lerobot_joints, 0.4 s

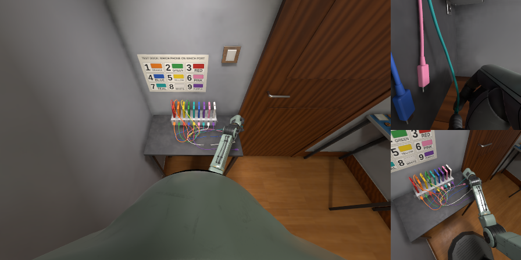R joints 23 16 83 -19 -38 -39, 688 -333 800, 16 -76 -63, 99 14 8, 0, tips 22 42 128, 25 68 131, 8 54 77, -14 51 69. Torso joints 604. Base. Camera 103 1 1573, 58 1 -82, 2 -100 0
{"j1.pos": 22.7, "j2.pos": 15.6, "j3.pos": 83.2, "j4.pos": -18.9, "j5.pos": -38.3, "j6.pos": -39.1, "grip.pos": 0, "thumb_x.pos": 22.1, "thumb_y.pos": 41.8, "thumb_z.pos": 128.0, "index_x.pos": 25.0, "index_y.pos": 68.3, "index_z.pos": 130.8, "middle_x.pos": 8.0, "middle_y.pos": 53.6, "middle_z.pos": 77.1, "ring_x.pos": -13.7, "ring_y.pos": 51.0, "ring_z.pos": 68.8, "t1.pos": 603.6, "forward.pos": 0.0, "left.pos": 0.0, "turn_left.pos": 0.0}

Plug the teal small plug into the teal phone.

{"j1.pos": 25.0, "j2.pos": 16.9, "j3.pos": 97.0, "j4.pos": -5.9, "j5.pos": -59.3, "j6.pos": -41.9, "grip.pos": 0, "thumb_x.pos": 24.4, "thumb_y.pos": 56.0, "thumb_z.pos": 121.7, "index_x.pos": 27.1, "index_y.pos": 54.9, "index_z.pos": 123.5, "middle_x.pos": 8.1, "middle_y.pos": 54.1, "middle_z.pos": 76.1, "ring_x.pos": -13.7, "ring_y.pos": 50.9, "ring_z.pos": 68.9, "t1.pos": 603.6, "forward.pos": 0.0, "left.pos": 0.0, "turn_left.pos": 0.0}
